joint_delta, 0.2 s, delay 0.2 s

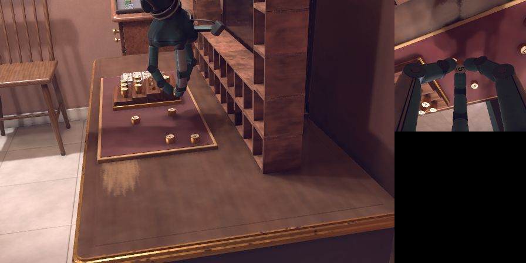R joints 66 11 78 34 -67 118, 296 -344 838, 0 -1 -100, -98 19 0, 12, tips 0 -15 152, 13 8 152, -11 6 152. Torso joints 804. Base. Camera -482 -825 1143, 80 45 -41, 47 -88 -5

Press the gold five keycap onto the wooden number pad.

R422542477552224180488t500513493i484489490m514492491 B500500500
